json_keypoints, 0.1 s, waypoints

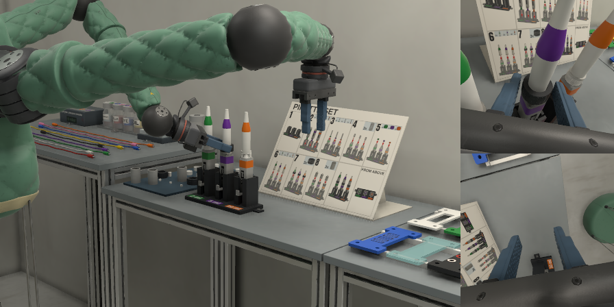R 726 -467 274, 0 0 -100, -100 -7 0, 46. L 752 -102 167, 79 -49 -37, -53 -85 -1, 45. Camera -620 -1730 591, 64 74 -20, 76 -65 0
{"right": {"points": [725.4, -467.5, 393.8, 758.5, -464.6, 273.9, 692.8, -469.4, 273.7]}, "left": {"points": [657.7, -43.8, 211.8, 735.4, -129.7, 166.8, 769.5, -74.8, 167.2]}}

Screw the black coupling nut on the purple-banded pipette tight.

{"right": {"points": [724.8, -465.3, 394.2, 758.0, -463.7, 274.3, 692.3, -468.5, 274.1]}, "left": {"points": [643.1, -81.0, 211.6, 746.0, -134.3, 166.6, 758.6, -71.0, 166.7]}}
